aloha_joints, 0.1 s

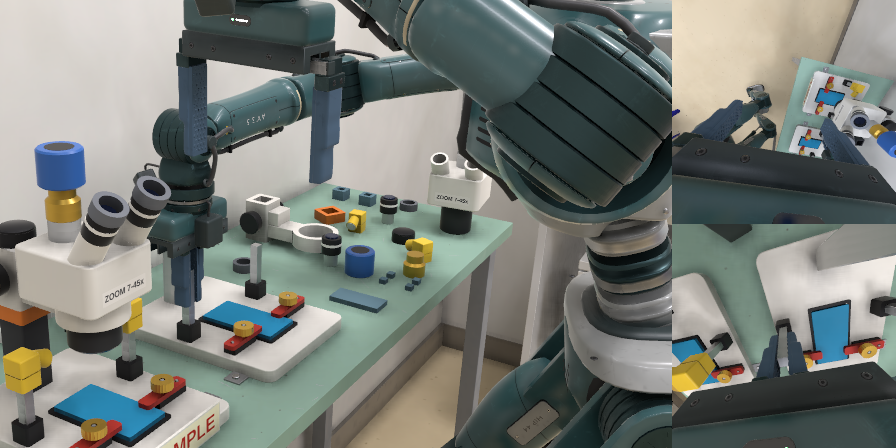R joints 77 2 -88 68 -102 87 87, 491 48 62, 0 0 -100, -35 -94 0, 11. L joints 151 76 -118 113 -64 112 -71, 329 366 351, 1 -1 -100, 94 -35 1, 110. Torso joints 361. Base. Camera 175 1018 541, 12 -93 -35, -99 -15 4
[2.629, 1.321, -2.063, 1.974, -1.123, 1.960, -1.247, 1.00, 1.350, 0.031, -1.534, 1.184, -1.784, 1.514, 1.515, 0.10, 0.361, 0.000, 0.000, 0.000]

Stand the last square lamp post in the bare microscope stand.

[2.629, 1.321, -2.063, 1.974, -1.123, 1.960, -1.247, 1.00, 1.347, 0.031, -1.536, 1.183, -1.786, 1.511, 1.514, 0.00, 0.361, 0.000, 0.000, 0.000]
